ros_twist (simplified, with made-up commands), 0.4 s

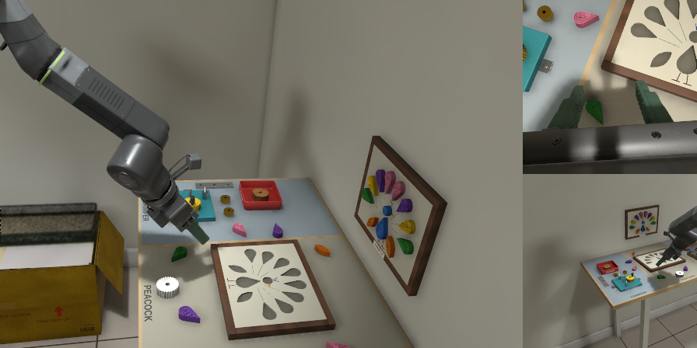R 645 124 85, 43 36 -82, 64 -77 0, 60. Camera 771 -696 680, 0 88 -48, 99 5 10

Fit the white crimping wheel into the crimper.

twist: {linear: {x: -0.098, y: -0.218, z: -0.006}, angular: {x: 0.01, y: -0.01, z: -0.24}}
gripper: {position: 0.060}
